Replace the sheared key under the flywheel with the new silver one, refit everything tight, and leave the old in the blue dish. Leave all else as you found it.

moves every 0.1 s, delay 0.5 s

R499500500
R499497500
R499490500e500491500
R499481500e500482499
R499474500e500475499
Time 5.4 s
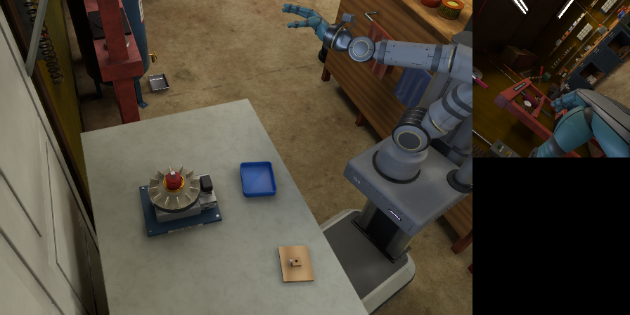C550 R543650499401490499498505600080t513490603i518589604m503590605e659649439

R499473500e500474499
R498476499e500474501
R498485499e500480502
R498494500
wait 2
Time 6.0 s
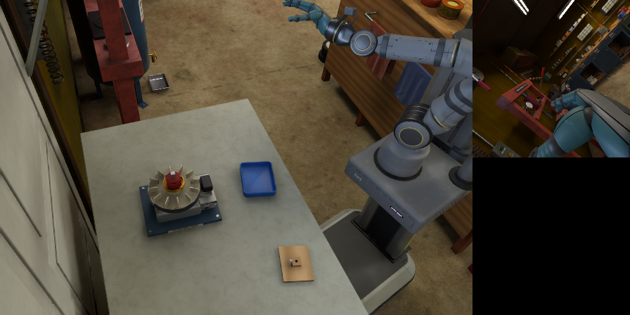C550 R543645500401490499498505600080t513490603i518589604m503590605e659644439

hold
hold
R499500499
R495500493501498498500
R487502478504493494500
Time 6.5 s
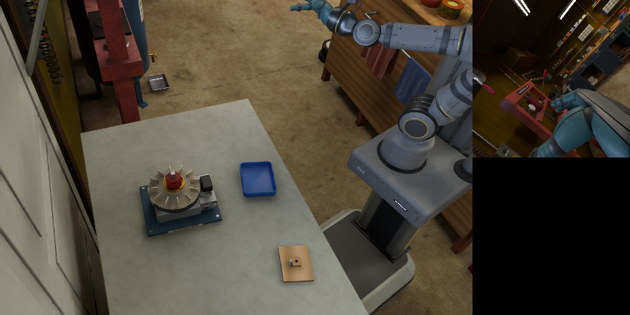C550 R543638499401490499498505600080t513490603i518589604m503590605e659637439

R475506456508486489500e497500496
R466513431512479482500e495500493
R462523408517474476500e494501490
R465535390522469470500e494501489
R475549377526466466500e494502489
R490561374530465462500e494502489
R508570379533466460500e494502489
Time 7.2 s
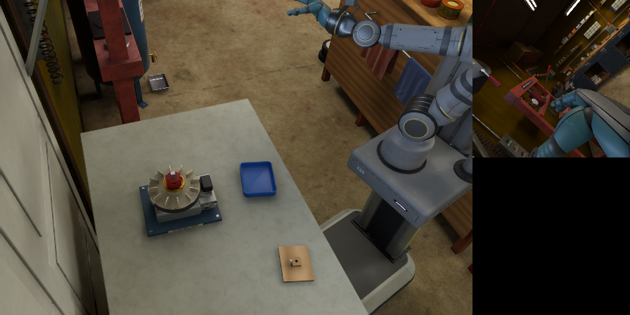C550 R539639492400496491491501600080t513490603i518589604m503590605e659637439

R524574391535467461500e494502489
R537573407536470463500e494502490
R545567425536473466500
R547557443534478471500
R544545460530482476500
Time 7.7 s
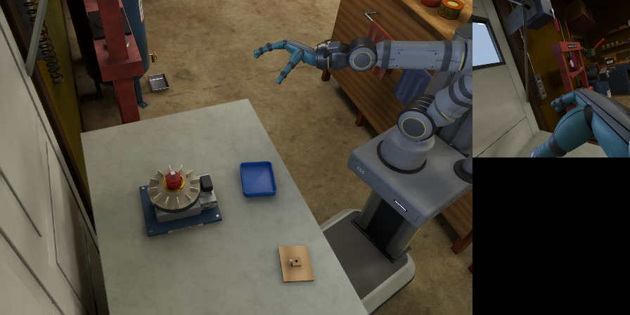C550 R527658444423547457445485582080t513490603i518589604m503590605e656638433

R537533473524486482500
R527521483517490487500
R516512491510494492500e497499501
hold
R501501500501499499500
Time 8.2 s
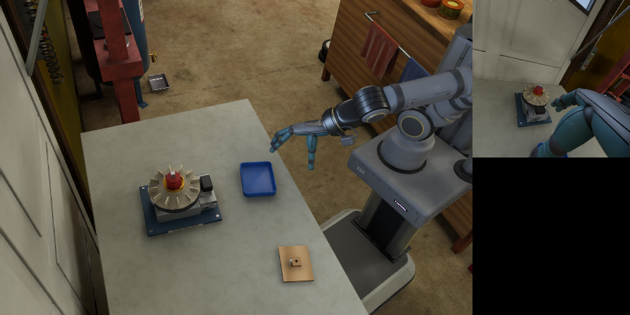C550 R544690405480595476410491542080t513490603i518589604m503590605e653640427

hold
hold
hold
hold
hold
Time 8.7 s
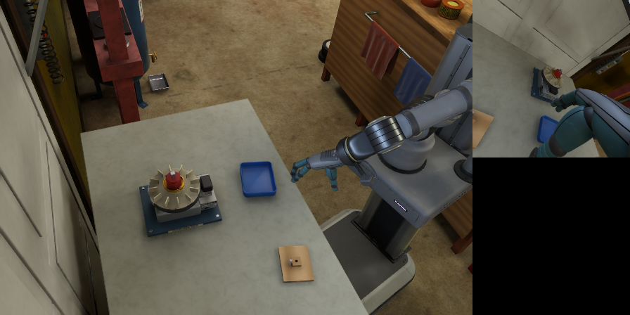C550 R556700397500600500404500528080t513490603i518589604m503590605e652640426

R498500501
hold
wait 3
B504500493
B514499479
B527497460
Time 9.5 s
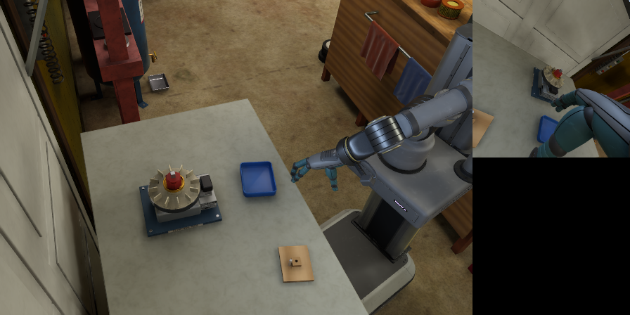C550 R556700398500600500404500527080t513490603i518589604m503590605e652640426

B537495445
B542494437
B541494437
B536495444
B527497458
B514498478
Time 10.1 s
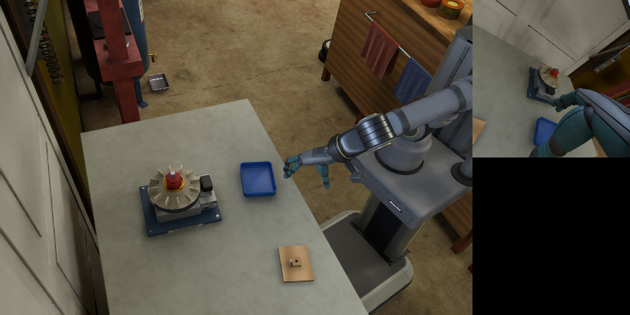C550 R549700401499600500405499533080t513490603i518589604m503590605e646640423

hold
hold
hold
hold
hold
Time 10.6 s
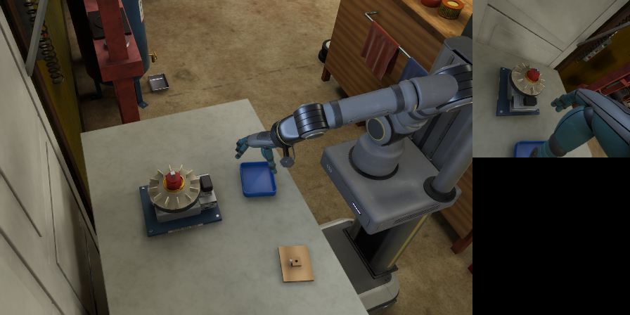C550 R520700414500600500414500551080t513490603i518589604m503590605e621640417

hold
R494501501500498500500t500501500i500499500m500499500
R486504501500495500500t500506501i500494501m500493500
R473508501500489500500t500511501i500489501m500488500
R462510502500484500500t500515501i500486501m500488500
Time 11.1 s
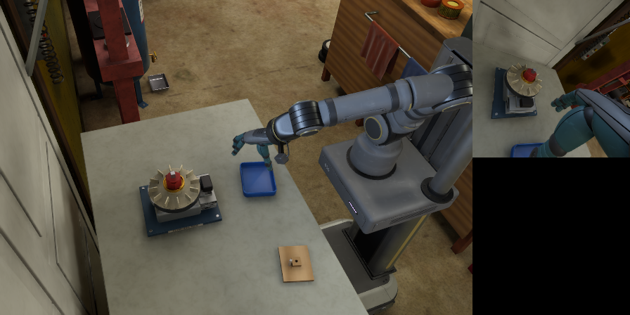C550 R519700415500600500414500552080t513490603i518589604m503590605e619640417

R453512503500480500500t500512500i500489500m500488500
R448513503499478500500t500513501i500492501m500496500
R445514503499477500500t500501500i500500499
R444515503499476501500t500507500i500497500m500498500
R444515503499476501500t500498499i500500499e449518501
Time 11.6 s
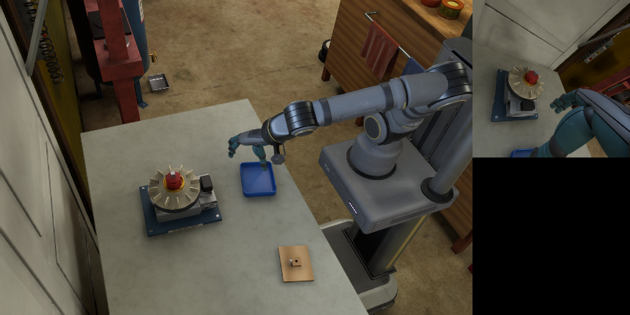C550 R515701415500600500412500547075t513495604i518583605m503583605e615639418

R445515503499477501500e449523499
R447515502499478501500i500501500e450528500
R452514502500480501500e453529504
R463511502500484501500e463526505
R475507501500489500500e475519504
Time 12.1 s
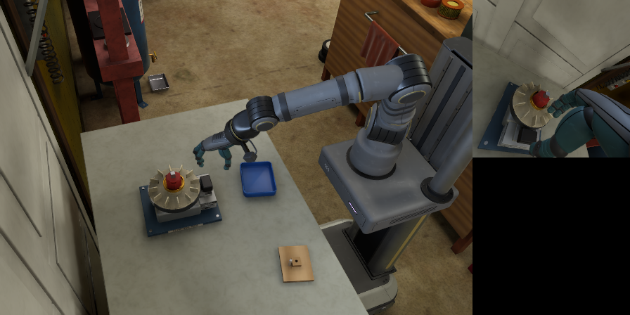C550 R493707416501600500401501516052t513509605i518572605m503574605e594640422

R487504500499494500500e486511502
hold
hold
hold
hold
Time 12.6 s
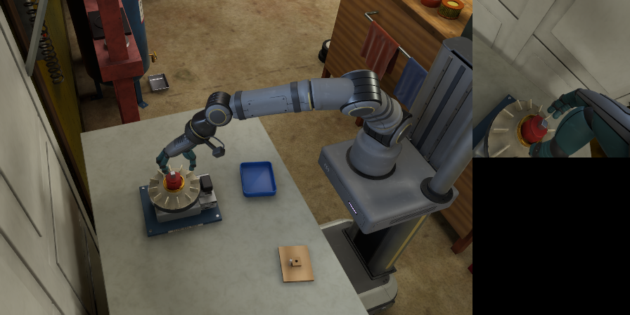C550 R471713417500600501401500484052t513507604i518572605m504572605e573651423

hold
hold
R501499500
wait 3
R500501501500506501500
R500502501501513502500
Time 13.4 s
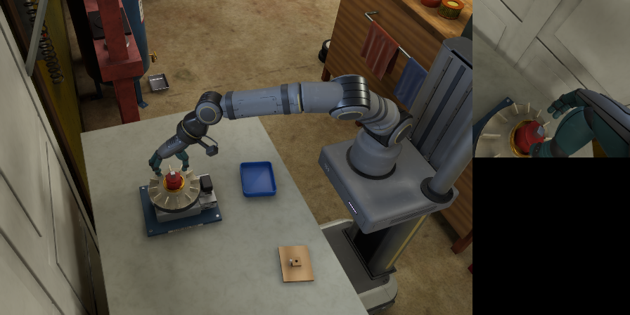C550 R468714417500600500402500479052t513507604i518572605m503572605e570654423

R500504501501527503500
R500506501502539504500
R500506500502548506500
R500505499503551507500
R501506500503548507500
R501510500502540506500
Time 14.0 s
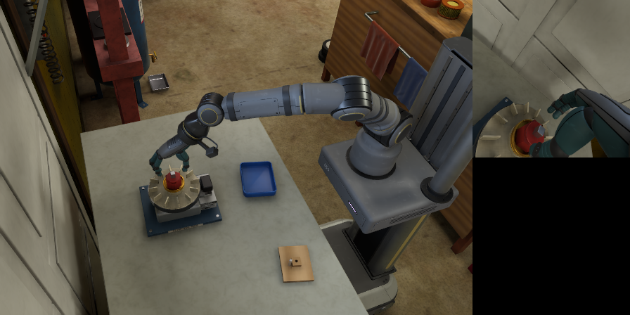C550 R468715417499600500401499485052t513507604i518572605m503572605e571654421

R500516501501527504500
R500518501501515502500
R499513501e497520496
R500506501e499521494
Re500525493
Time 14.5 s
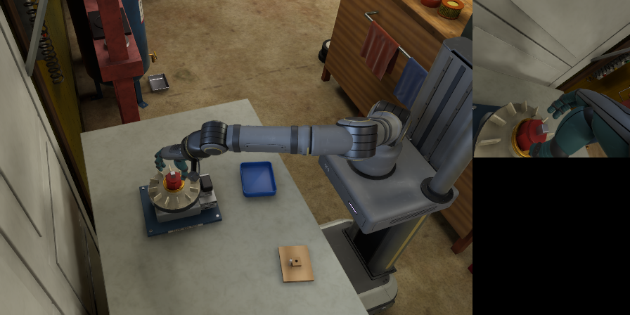C550 R468717417493600506414491550052t513507604i518572605m503572605e573670403

R500500501e498524495
R500501500t500507500i500495500m500494500e498519497
R500504500t500512500i500489500m500489500
R500505501t500513500i500488500m500488500
Rt500511500i500488500m500488500
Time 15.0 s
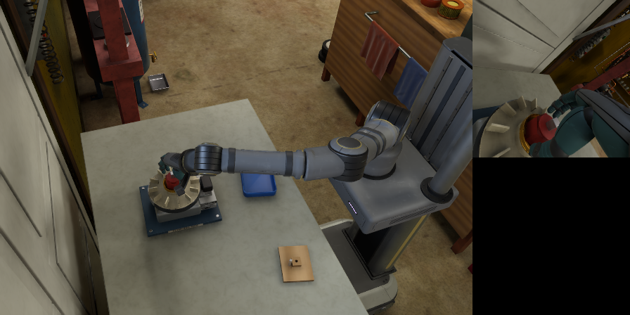C550 R468723417492599509430488570052t513507604i518572605m503572605e571682400

Rt500502499i500498499m500499499
Rt501513497i500492498m500496498
Rt502524494i499486496m500493497
Rt502526493i499484496m500491497
Rt502527492i499482495m500489497
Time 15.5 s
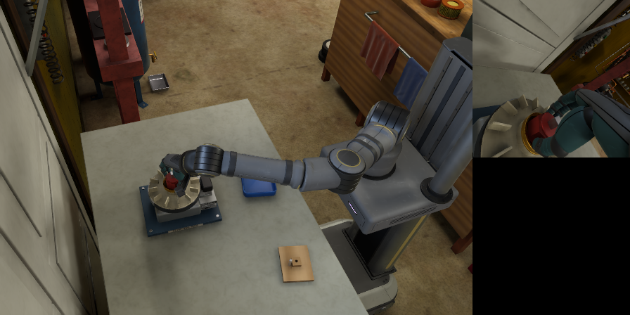C550 R468724417491599509429488570036t513515604i518564606m504564606e571689399

hold
R500501501500497500500
R500501501500492500500e507490496
R500500501500482500500e512473496
R500500501500470500500
R500501500500459500500
R500502501500451500500
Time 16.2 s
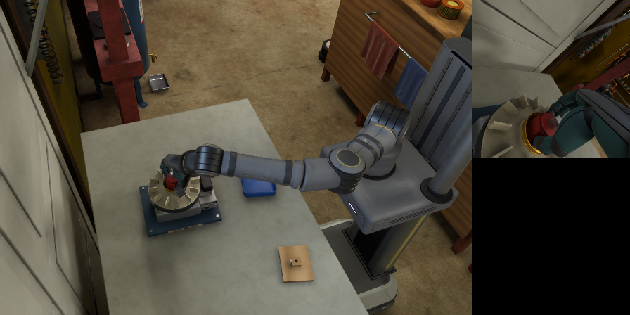C550 R468724417492599509429488570033t513517604i517563605m503563605e571689399

R500503501500447500500t496526492m501492498
R500502501500445500500e486445556
R500501501500444500500e480471549
R499501501500444501500e474499533
R499501502499445501500m501489496e469518522
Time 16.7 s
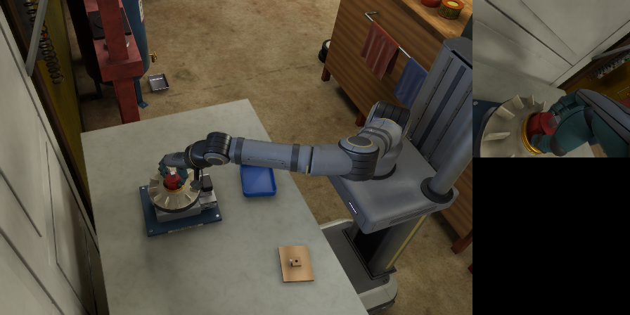C550 R468724417489599504408488537033t517517604i516563605m503561605e575677398

R498501502499449501500e465536513
R498501503499458500500t500514497i500491498m500495498e466550504
R499501502500469500500t500501500i500501500m499500500e472557497
R500501500500480500500t499500500i500502500m499502500e482549495
Rt499499500i500502500m500502500
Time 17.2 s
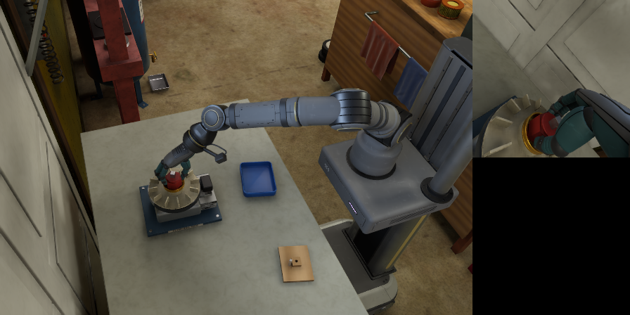C550 R468724417489599495411488457033t512517604i517562605m503563606e570658417

Ri500502500m500503500
Rt499499499i500503500m500503500
Rt500492499i500508500m500508500
Rt500485499i500513500m500512500
Rt500482500i500512500m500511500
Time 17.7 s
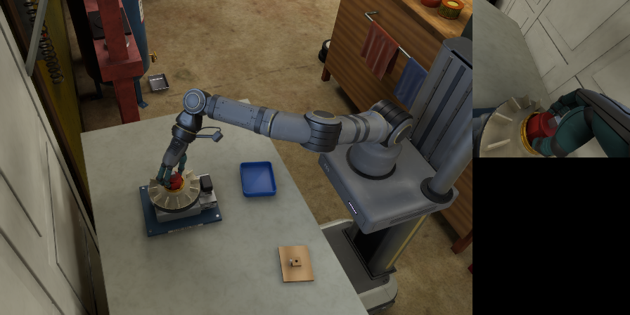C550 R468724417492599490444488418037t513514604i517564605m503564605e558677419

Rt500490500i500506500
Rt500498501
R500500501500502499500t500503500
R501499501501507499500
R501498501502515498500
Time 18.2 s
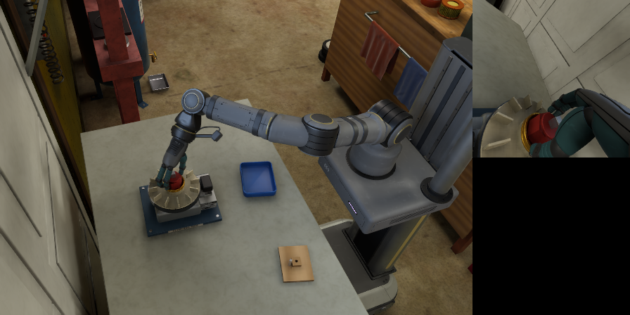C550 R468725417493599490445488417058t512504604i518575605m503574605e557680418

R502497501503526497500e518491476
R503497502503536495500
R504496503504542494500e528490470
R505496503504541494500e525491475
R505496502503534496500
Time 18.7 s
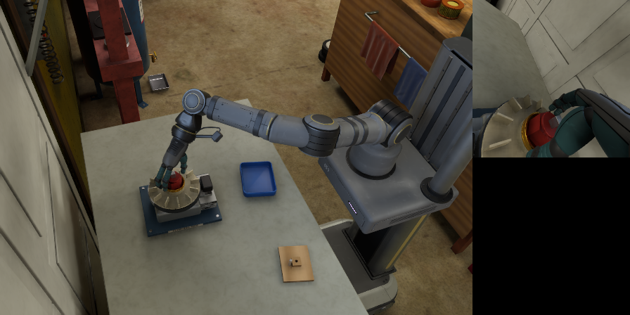C550 R468725417493599491441489420066t512500604i518579605m503578605e557680418

R505498502502524497500
R505499501
R504500498501505499500
R504500493
R505500488e508494496
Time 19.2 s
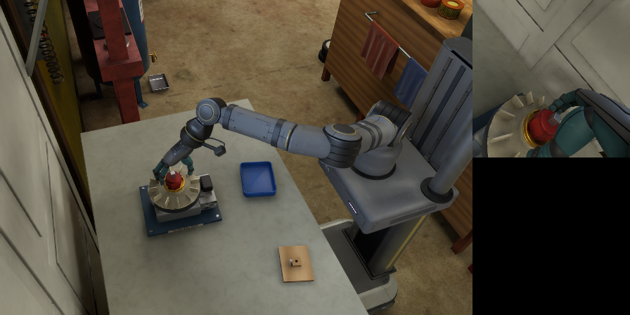C550 R470723418498600498407498463066t512500604i518578605m503579605e567676406

R507499485i500497501e510491496
R510499485i500499500e513490495
R515499487m501497500
R518500492m501496500
R521499499i500501500m501495500
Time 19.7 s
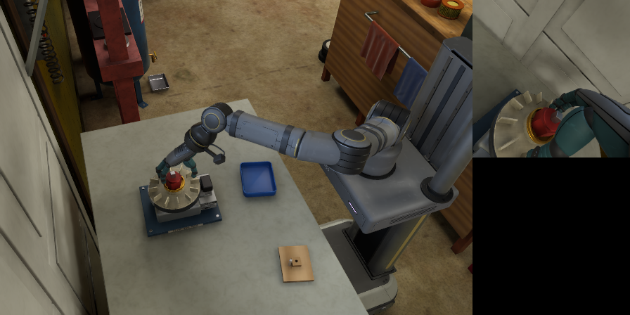C550 R472723417500600500402500478067t512500604i518580605m503579605e571676402

R520500506m500495500
R518500512m499494500
R514500516
R509499519
R503499521
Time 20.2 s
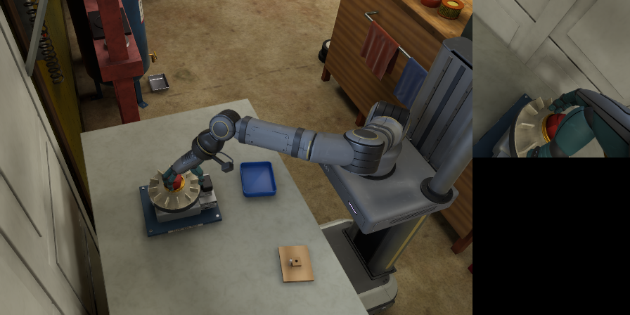C550 R478723411500600500402500478067t512500604i518578605m504582605e577673399

R498500522m498501500
R494501521
R491501519m498504500
R488500516m499504501
R484500514
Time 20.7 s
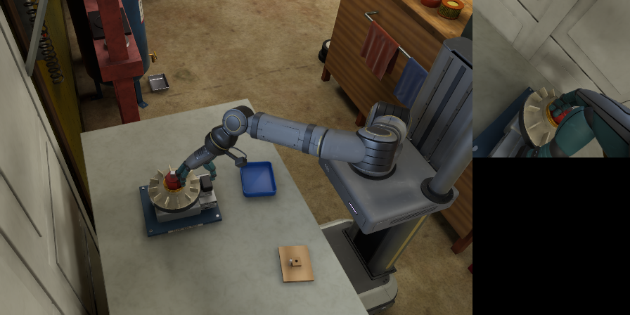C550 R485723416500600500403500478064t512500604i518579605m505575605e582669398

R481500509m501502500
R479500503i500505499
R479501496i500506499
R481501490i501507499
R485500485
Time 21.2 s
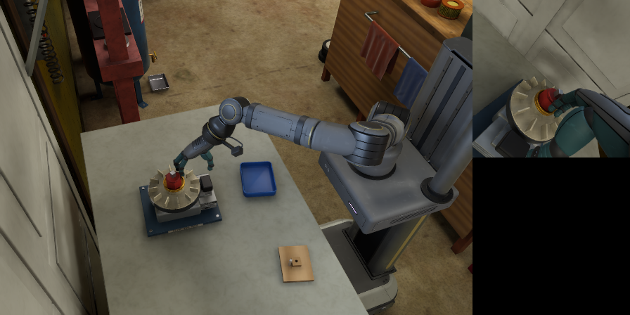C550 R482723425500600500402500478064t512500604i518576606m502578606e578668401

R491500482i502504500
R496499481
R500500482i502500500
R503499483i502497500e506505492
R505500484i500496500
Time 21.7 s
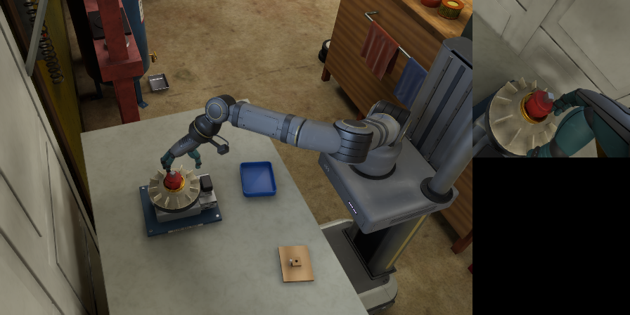C550 R473723425500600500402500478066t512500604i516579605m503579605e571671405

R508500483m500499500
R512500485m501497500
R516499489m501496500
R519499495m501495500
R520499501
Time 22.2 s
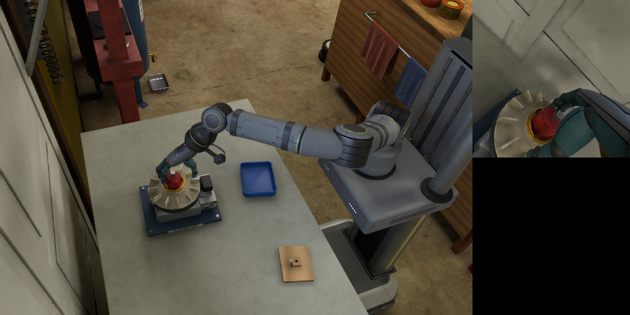C550 R472723417500600500402500478068t512500604i519581605m503581605e572673403

R520500508m500495500
R517500513m499495500
R512500518
R507499520
R501500522m498499500
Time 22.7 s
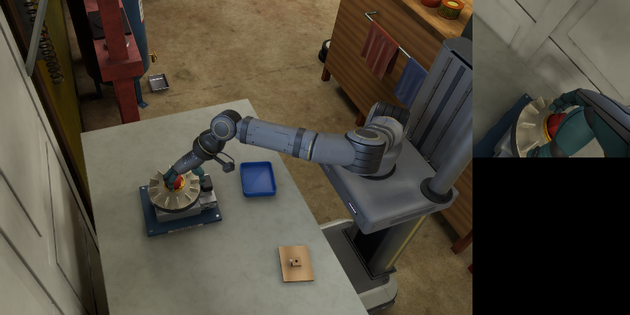C550 R478723411500600500402500478067t512500604i518579605m504581605e578672399

R496500522m497502500
R493500521m497504500
R490500518m498506500
R487501516m499506501
R483500512i500501500m500503500
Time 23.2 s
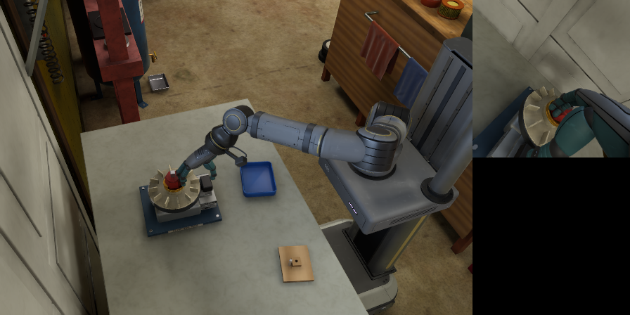C550 R485723417500600500403500477063t512500604i518579605m505574605e582669398

R480500507m501501500
R478500501i500504500
R479501494i500506500
R482501488
R487500484i501505500
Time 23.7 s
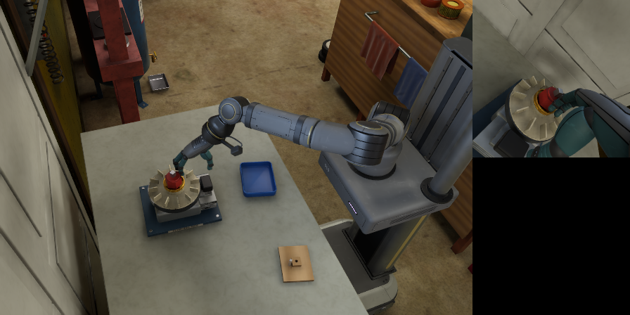C550 R482723425500600500402500478064t512500604i518575605m502579606e578668401

R492500484
Ri502501500
Ri502499500
Ri502498500
Ri502497500
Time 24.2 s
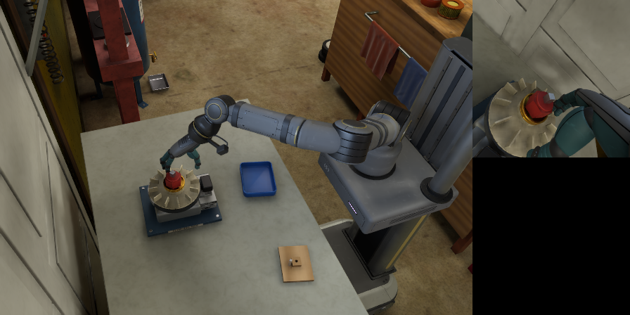C550 R473723424500600500402500478066t512500604i516580605m503579605e571671405

R500499500i501496500
Ri501496500
R500499500i501495500
R501499496
R503499490i500495501
